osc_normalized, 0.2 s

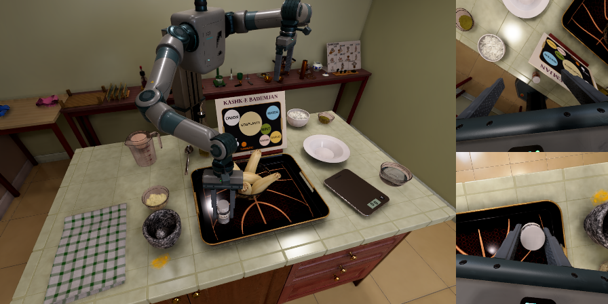R 635 -707 105, 13 -23 -97, -87 -49 0, 47. L 553 -46 372, 0 0 -100, 0 -100 0, 128. Base. Camera 898 -1083 777, -41 64 -65, 85 53 -1

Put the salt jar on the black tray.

[-0.006, -0.003, -0.113, 0.001, 0.002, -0.014, 0.42, 0.000, 0.000, 0.000, 0.000, 0.000, 0.000, -1.00, 0.000, 0.000, 0.000]
